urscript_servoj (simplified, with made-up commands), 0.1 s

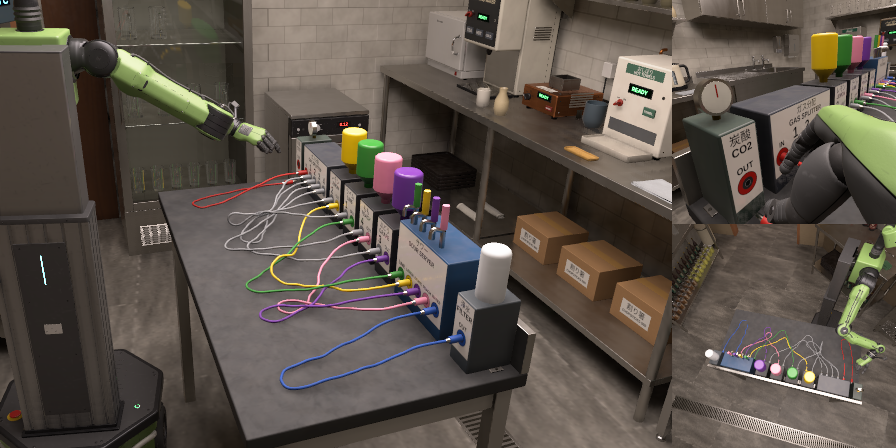R joints -13 59 97 -109 156, 309 -650 124, 20 -65 -73, -80 -54 26, 17, tips 15 24 124, 15 70 125, 7 43 74, -10 40 66. Torso joints 778. Base. Camera -1803 -499 845, 89 -16 -42, -16 -99 4
servoj([-0.2233, 1.0380, 1.6863, -1.9058, 2.7179])
rq_move(210)
set_thumb([0.015, 0.024, 0.124])
set_index([0.015, 0.070, 0.125])
set_middle([0.007, 0.043, 0.074])
set_ring([-0.010, 0.040, 0.066])
set_torso([0.778])
set_base([0.000, 0.000, 0.0000])

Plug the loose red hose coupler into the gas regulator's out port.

servoj([-0.2144, 1.0318, 1.6802, -1.9029, 2.7090])
set_middle([0.006, 0.043, 0.074])
set_base([-0.002, 0.000, -0.0001])
